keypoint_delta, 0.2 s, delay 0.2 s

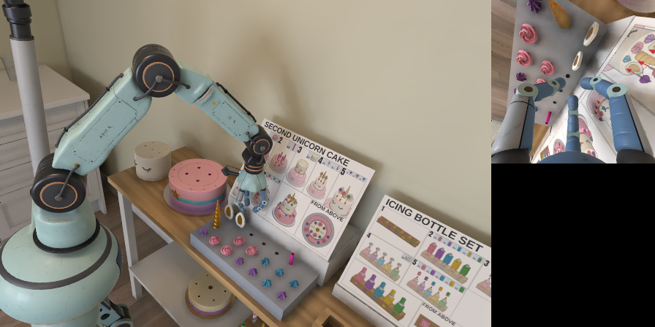R 73 740 885, -1 100 0, 75 1 67, 28, tips 0 -22 147, 19 11 146, -19 11 146. Base. Camera 845, 5 54 84, 100 -8 0

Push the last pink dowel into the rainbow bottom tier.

R582498419499500495506500500t500501500i500500500m500500500 B500500500
